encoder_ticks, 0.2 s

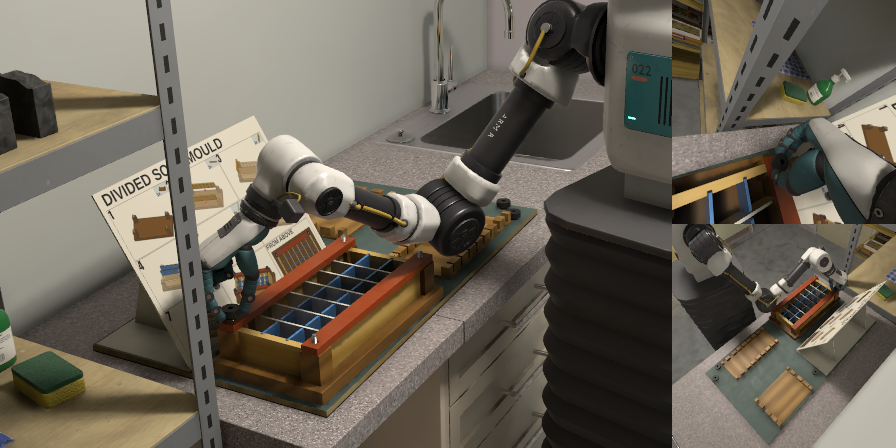R joints 22 21 100 4 -89 28, 521 -393 113, 0 1 -100, 87 -49 -1, 19, tips 15 29 125, 24 63 126, 7 64 125, -10 41 59, -22 40 54. Torso joints 451. Base. Camera 1319 734 815, -61 -69 -39, -73 68 -6
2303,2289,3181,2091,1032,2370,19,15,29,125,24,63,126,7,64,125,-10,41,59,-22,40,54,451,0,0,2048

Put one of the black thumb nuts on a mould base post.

2348,2200,3111,1873,971,2553,4,17,34,123,23,57,124,7,61,125,-10,41,59,-21,40,54,451,0,0,2048
